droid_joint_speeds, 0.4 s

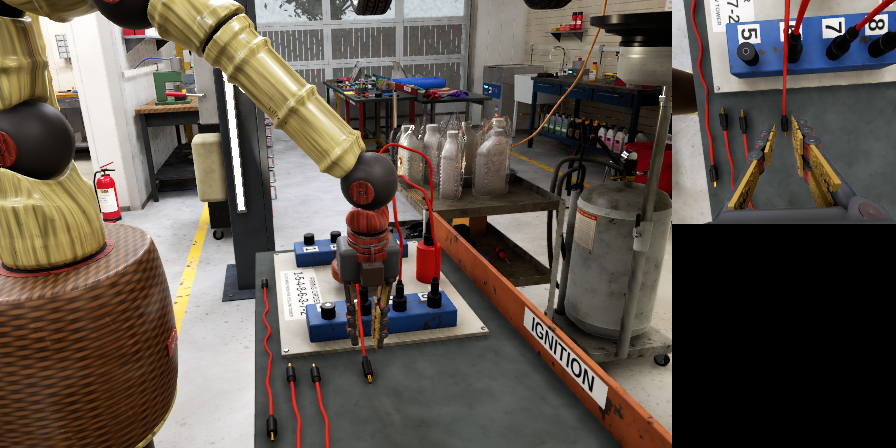R joints 13 -3 86 53 12 48 64, 549 -75 85, -2 16 -99, 100 8 0, 26. Torso joints 337. Base. Camera 479 -814 548, 3 94 -34, 100 -5 -4

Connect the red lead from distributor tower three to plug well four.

[-0.01, 0.18, 0.03, -0.07, 0.08, -0.11, -0.09, 0.81, 0.000, 0.000, 0.000, 0.000]
